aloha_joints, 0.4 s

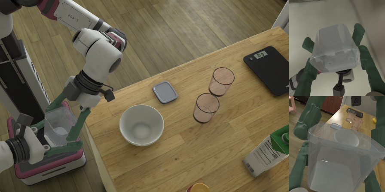R joints 61 -11 35 -112 84 -86, 470 191 192, -27 87 -41, 95 30 1, 100. L joints 33 48 121 92 -92 -18, 469 190 242, 23 -69 -69, 95 30 2, 88. Torso joints 841. Camera 837 234 888, -48 24 -84, 38 92 5
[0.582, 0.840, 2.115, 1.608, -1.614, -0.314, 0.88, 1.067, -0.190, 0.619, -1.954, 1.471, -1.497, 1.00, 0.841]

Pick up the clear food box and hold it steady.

[0.582, 0.840, 2.115, 1.609, -1.612, -0.314, 0.82, 1.069, -0.194, 0.611, -1.955, 1.465, -1.501, 0.66, 0.841]
